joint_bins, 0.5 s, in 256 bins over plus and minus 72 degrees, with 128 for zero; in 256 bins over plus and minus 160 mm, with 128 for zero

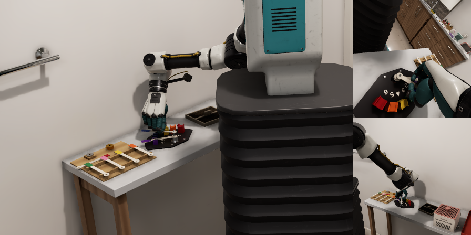R joints 11 40 71 76 -89 -96, 365 -419 34, 1 0 -100, 14 99 0, 1, tips 18 34 107, 19 56 108, 7 44 68, -10 41 61, -21 40 55. Torso joints 445. Base. Camera 81 1389 840, 12 -92 -38, -99 -9 -9

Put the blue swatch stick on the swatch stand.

130 125 122 125 129 124 0 128 128 128 128 128 128 128 128 128 128 128 128 128 128 128 128 128 128 128
